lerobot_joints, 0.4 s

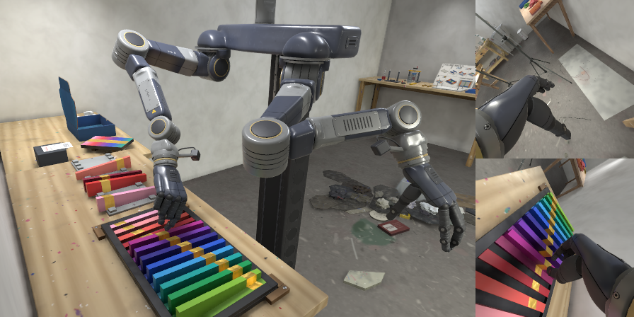R joints -3 98 -129 86 51 -16 29, 464 139 928, 40 1 -91, -1 100 0, 6, tips 15 32 124, 16 62 125, 7 45 63, -10 43 56, -22 42 51. L joints 32 72 92 121 -42 -84 -63, 91 571 999, 4 -4 -100, -4 -100 4, 96, tips 15 12 123, 21 -106 124, 4 -106 125, -13 -107 122, -28 -104 102. Torso joints 637. Base. Camera 730 743 1371, -59 -71 -38, -78 62 3
{"right_j1.pos": -2.8, "right_j2.pos": 98.1, "right_j3.pos": -129.3, "right_j4.pos": 86.1, "right_j5.pos": 51.0, "right_j6.pos": -16.3, "right_j7.pos": 29.1, "right_grip.pos": 7, "right_thumb_x.pos": 15.4, "right_thumb_y.pos": 32.3, "right_thumb_z.pos": 124.5, "right_index_x.pos": 15.7, "right_index_y.pos": 62.2, "right_index_z.pos": 125.1, "right_middle_x.pos": 6.8, "right_middle_y.pos": 45.2, "right_middle_z.pos": 63.1, "right_ring_x.pos": -9.8, "right_ring_y.pos": 43.4, "right_ring_z.pos": 55.7, "right_little_x.pos": -21.8, "right_little_y.pos": 41.7, "right_little_z.pos": 50.6, "left_j1.pos": 32.1, "left_j2.pos": 72.4, "left_j3.pos": 92.1, "left_j4.pos": 121.1, "left_j5.pos": -41.8, "left_j6.pos": -83.7, "left_j7.pos": -63.5, "left_grip.pos": 100, "left_thumb_x.pos": 15.0, "left_thumb_y.pos": 12.0, "left_thumb_z.pos": 123.1, "left_index_x.pos": 21.1, "left_index_y.pos": -105.7, "left_index_z.pos": 124.2, "left_middle_x.pos": 4.0, "left_middle_y.pos": -106.2, "left_middle_z.pos": 125.3, "left_ring_x.pos": -12.6, "left_ring_y.pos": -106.9, "left_ring_z.pos": 121.6, "left_little_x.pos": -28.2, "left_little_y.pos": -104.4, "left_little_z.pos": 102.2, "t1.pos": 636.9, "forward.pos": 0.0, "left.pos": 0.0, "turn_left.pos": 0.0}

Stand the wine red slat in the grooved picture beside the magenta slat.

{"right_j1.pos": 10.2, "right_j2.pos": 98.9, "right_j3.pos": -126.1, "right_j4.pos": 95.5, "right_j5.pos": 42.8, "right_j6.pos": -17.6, "right_j7.pos": 27.7, "right_grip.pos": 8, "right_thumb_x.pos": 15.5, "right_thumb_y.pos": 31.4, "right_thumb_z.pos": 124.5, "right_index_x.pos": 15.7, "right_index_y.pos": 63.4, "right_index_z.pos": 125.1, "right_middle_x.pos": 6.3, "right_middle_y.pos": 43.9, "right_middle_z.pos": 69.9, "right_ring_x.pos": -9.7, "right_ring_y.pos": 40.5, "right_ring_z.pos": 62.9, "right_little_x.pos": -22.0, "right_little_y.pos": 40.3, "right_little_z.pos": 55.8, "left_j1.pos": 32.0, "left_j2.pos": 72.5, "left_j3.pos": 92.1, "left_j4.pos": 121.3, "left_j5.pos": -41.8, "left_j6.pos": -83.8, "left_j7.pos": -63.5, "left_grip.pos": 100, "left_thumb_x.pos": 15.0, "left_thumb_y.pos": 12.0, "left_thumb_z.pos": 123.1, "left_index_x.pos": 21.1, "left_index_y.pos": -105.7, "left_index_z.pos": 124.2, "left_middle_x.pos": 4.0, "left_middle_y.pos": -106.2, "left_middle_z.pos": 125.3, "left_ring_x.pos": -12.6, "left_ring_y.pos": -106.9, "left_ring_z.pos": 121.6, "left_little_x.pos": -28.2, "left_little_y.pos": -104.4, "left_little_z.pos": 102.2, "t1.pos": 636.9, "forward.pos": 0.0, "left.pos": 0.0, "turn_left.pos": 0.0}
